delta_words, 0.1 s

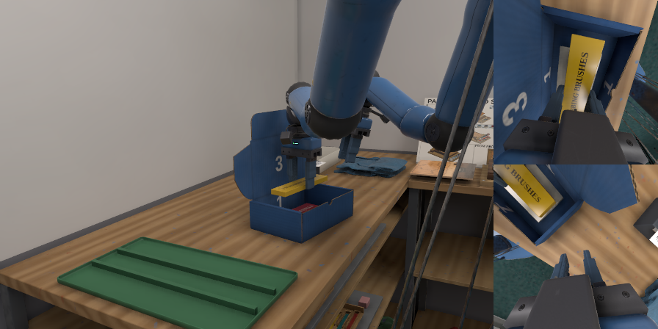R 286 247 1195, -22 98 2, -28 -8 96, 30. L 135 284 1061, 0 100 0, 74 0 -67, 44. Base. Camera 394, -1 21 98, 100 3 0

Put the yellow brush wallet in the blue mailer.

R right 0 L down 14 close 3 B500500500
